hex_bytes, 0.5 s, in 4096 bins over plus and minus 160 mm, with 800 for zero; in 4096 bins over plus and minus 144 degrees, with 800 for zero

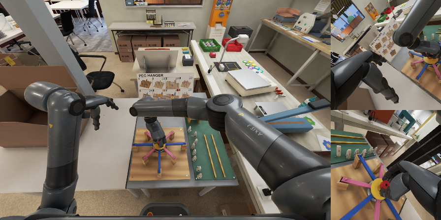R -33 626 329, -2 100 0, 46 1 -89, 24, tips 17 27 123, 25 67 124, 6 68 124, -14 43 57. L -254 416 331, -1 100 -1, -33 -1 -94, 96, tips 17 13 122, 29 -106 123, 6 -107 125, -18 -107 121. Base. Head 0 49. Camera 759, 0 75 66, 100 0 0

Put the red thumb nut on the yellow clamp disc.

7FE807862800800800E69800800800800800800800800800800800800800800800800800800000800800800800800800800800800800800800800800800800800
